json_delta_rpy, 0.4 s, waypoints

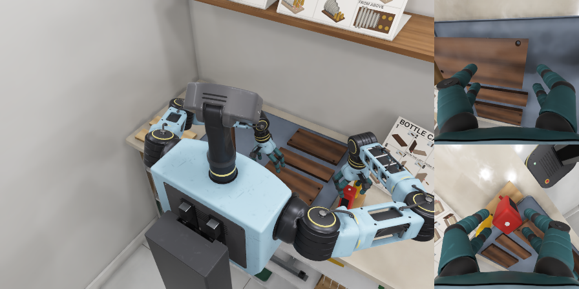R 494 -192 230, 0 0 -100, -70 71 0, 55, tips 18 -35 131, 19 36 131, -19 36 131, -19 -36 131. L 518 149 133, 1 -20 -98, 1 98 -20, 95, tips 19 56 131, 19 -56 131, -19 -56 131, -19 56 131. Base. Camera -380 -375 1291, 53 47 -71, 60 -80 -8

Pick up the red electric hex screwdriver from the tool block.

{"right": {"position": {"x": -0.9, "y": 0.2, "z": -76.7}, "rotation": {"roll": -0.4, "pitch": -0.2, "yaw": 0.0}, "grip": 0.50, "thumb": {"thumb_x": 0.0, "thumb_y": -0.2, "thumb_z": 0.0}, "index": {"index_x": 0.0, "index_y": 0.4, "index_z": 0.0}, "middle": {"middle_x": 0.0, "middle_y": 0.4, "middle_z": 0.0}, "ring": {"ring_x": 0.0, "ring_y": -0.4, "ring_z": 0.0}}, "left": {"position": {"x": 0.0, "y": -0.2, "z": 0.1}, "grip": 0.86, "index": {"index_x": 0.0, "index_y": 0.0, "index_z": -0.1}, "middle": {"middle_x": 0.0, "middle_y": -0.1, "middle_z": -0.1}, "ring": {"ring_x": 0.0, "ring_y": 0.6, "ring_z": 0.1}}, "base": {"forward": 0.1, "left": 0.2, "turn_left": 0.0}}
